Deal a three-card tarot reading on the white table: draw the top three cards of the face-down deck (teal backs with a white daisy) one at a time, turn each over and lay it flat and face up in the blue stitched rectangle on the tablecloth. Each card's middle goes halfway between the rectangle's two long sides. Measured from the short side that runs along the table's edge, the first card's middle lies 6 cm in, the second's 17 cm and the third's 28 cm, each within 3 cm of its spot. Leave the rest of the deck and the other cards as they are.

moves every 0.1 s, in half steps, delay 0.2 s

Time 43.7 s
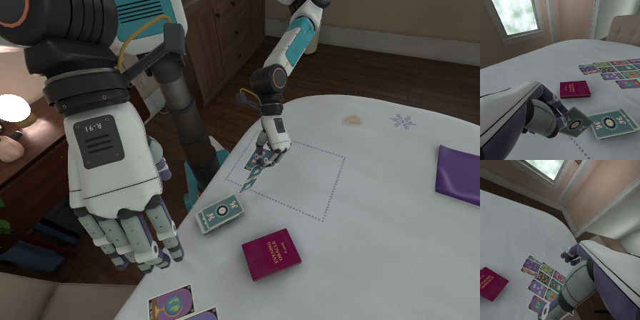C553 R471565278500600500527500404093t515490622i521603619m504605623r487605619l472601598e384520324 L503630340456586475443495582000t515458622i524446621m506448622r492471564l483469556e547569443

L522500517482528483500
L522502517482528483500
L524502516483526484500
L525504517483526484500
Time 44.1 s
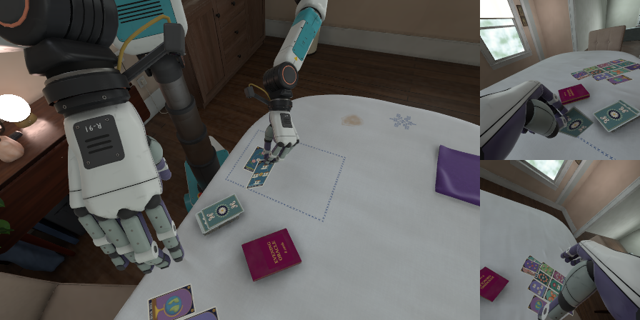C553 R471565278500600500527500404093t515490622i521603619m504605623r487605619l472601598e384520324 L508630343462588472463513592000t515458622i524446621m506448622r492471564l483469556e550563448

L523506519483526484500
L522506517482526483500
L518506514482526483500
L517508513483526484500
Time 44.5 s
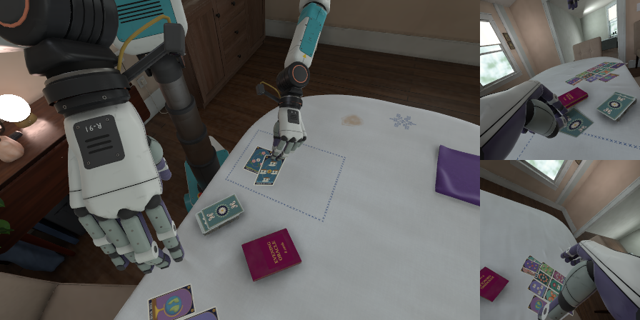C553 R471565278500600500527500404093t515490622i521603619m504605623r487605619l472601598e384520324 L514631347467588467485529594000t515458622i524446621m506448622r492471564l483469556e551559453

L515510512483526484500
L514510510482526483500
L511514510482526483500
L509520506483528484500
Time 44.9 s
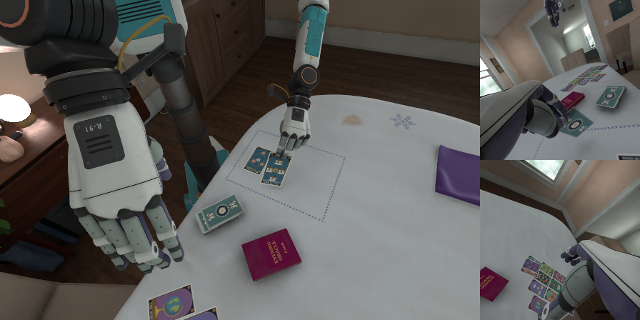C553 R471565278500600500527500404093t515490622i521603619m504605623r487605619l472601598e384520324 L517633349471588462509542590000t515458622i524446621m506448622r492471564l483469556e549561457

L509524506483528484500
L510526508483526484500
L512532516485518488500
L518536524490510495500
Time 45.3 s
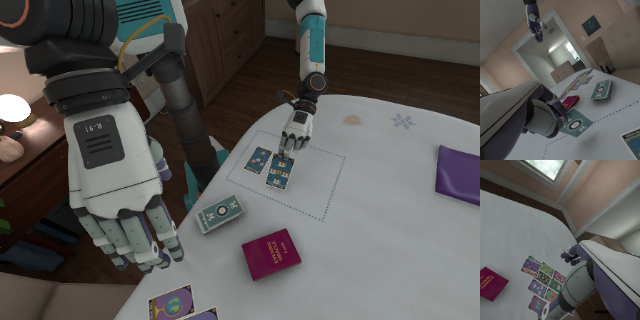C553 R471565278500600500527500404093t515490622i521603619m504605623r487605619l472601598e384520324 L520638351473586456533551579000t515458622i524446621m506448622r492471564l483469556e545566458

L520538537493506500500
L523538540494502501500
L518540536497500502500
L516536533
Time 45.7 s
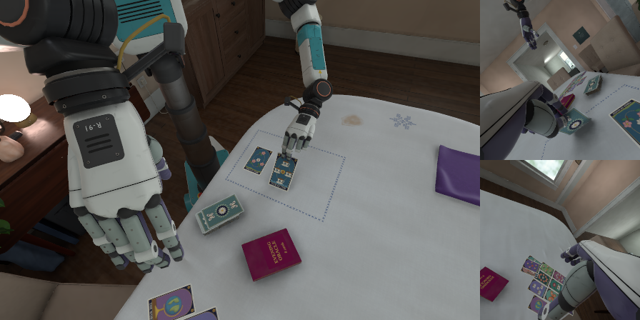C553 R471565278500600500527500404093t515490622i521603619m504605623r487605619l472601598e384520324 L524646357472583451541556572000t515458622i524446621m506448622r492471564l483469556e541573460

L516534530
L514532527
L511520517
L503506505500500500500t500490495i499504499m500505498
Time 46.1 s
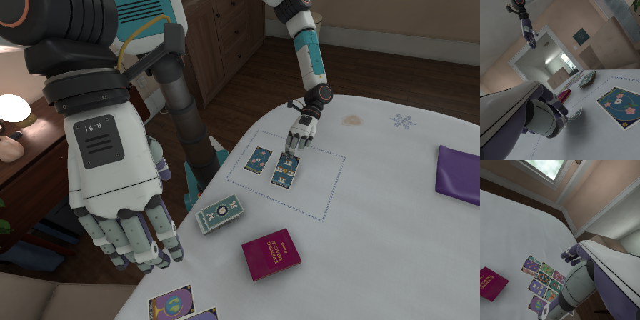C553 R471565278500600500527500404093t515490622i521603619m504605623r487605619l472601598e384520324 L528654364472582450540557571000t515458622i524446621m506448622r492471564l483469556e537577462

L500500500
hold
Lt500491496i499503499m499504498
L503508505t500496499i500501500m500502500r500500499
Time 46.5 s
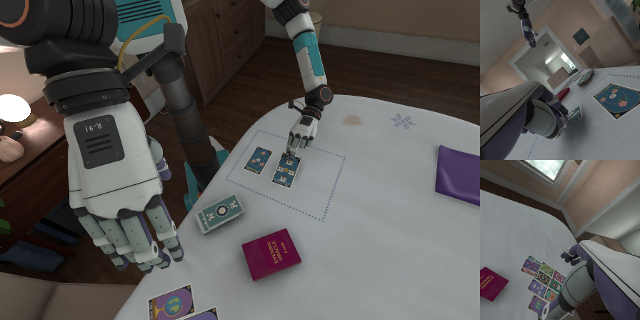C553 R471565278500600500527500404093t515490622i521603619m504605623r487605619l472601598e384520324 L528656365472582450540557571000t515458621i524446621m507448622r492471564l483469556e536578462

L505518511t500499500i500499500m500499500r500500501l500500501
L506522513t500501500r499500500l500500499
L506522513i500499500m500499499r500500499l500500499
L505514511t500500499i500499500m500499499r500500499l501500500
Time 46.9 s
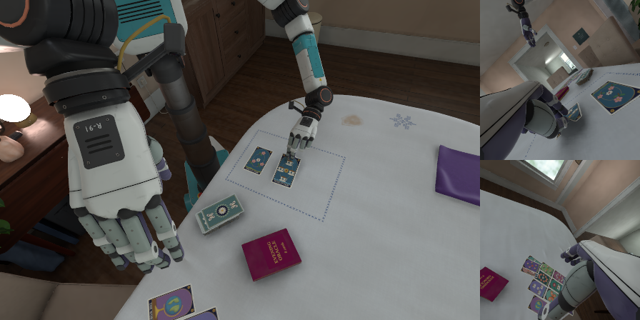C553 R471565278500600500527500404093t515490622i521603619m504605623r487605619l472601598e384520324 L529658367472582450540557571000t515460622i524445621m507447623r492471565l483469556e535579461

L506504510t500501499i500497500m500497500l500500501
L508498514t500506499i500494501m500492500r500500503l500500503e495502510
L509498518t500508500i500493501m500490500r500501505l500500504e496498512
L511492521t500506501m500494501r500498509l500500507
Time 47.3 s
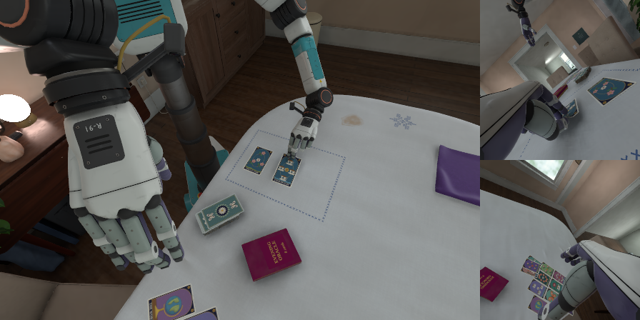C553 R471565278500600500527500404093t515490622i521603619m504605623r487605619l472601598e384520324 L531661369472582450540557571003t515462621i524443622m507444622r492472565l483469556e534580461

L513484520t500502501m500498501l500499510
L509478515503492505500m500501500r499497507l500499509
L505472508511484510500t500499500r499499503l500500502
L501468506516482514500r500499503l500499502
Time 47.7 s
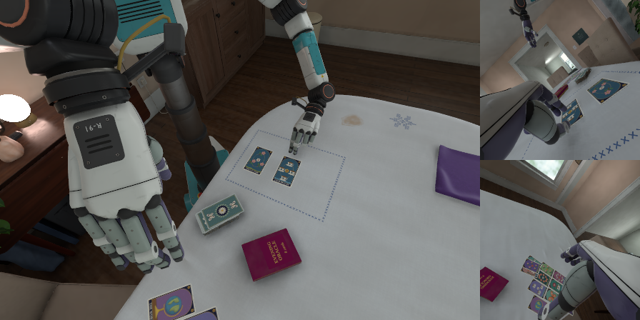C553 R471565278500600500527500404093t515490622i521603619m504605623r487605619l472601598e384520324 L533659374472582450539557572016t515468622i524437623m507437623r492470574l483468565e534579464

L502468503514482515500l500499502
L502470503514480515500r500500501l500499504
L503470505514480515500
L502480503508488509500
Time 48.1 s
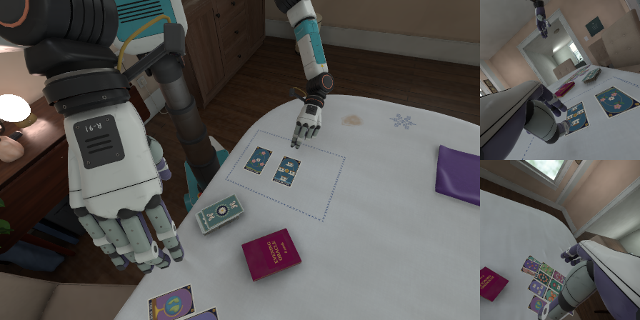C553 R471565278500600500527500404093t515490622i521603619m504605623r487605619l472601598e384520324 L534652375470584455523552582015t515468622i524437623m507437622r492469578l482468569e537571470

hold
L500498500
L500498500500500500500
hold
hold
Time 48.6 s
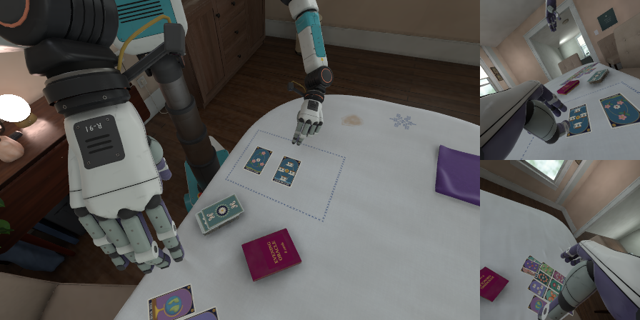C553 R471565278500600500527500404093t515490622i521603619m504605623r487605619l472601598e384520324 L534649375468585458514548586015t515468622i524437623m507437622r491469579l482468570e539566473

L490490492506492506500
L480478479516480514500
L476472473519476516500
L473472472519476519500
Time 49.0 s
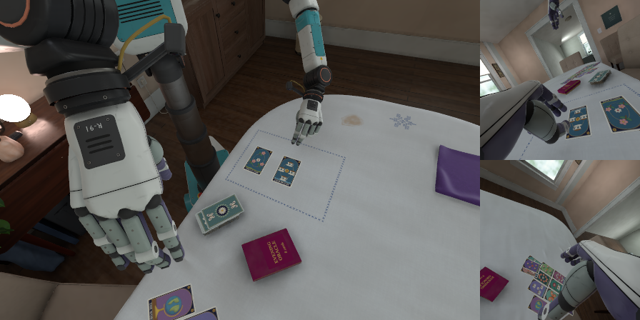C553 R471565278500600500527500404093t515490622i521603619m504605623r487605619l472601598e384520324 L533647374467585459508545589015t515468622i524437623m507437622r491469579l482468570e540566473

L474474474519476519500
L476476473518474517500
L475478471518474517500
L473482472519476519500
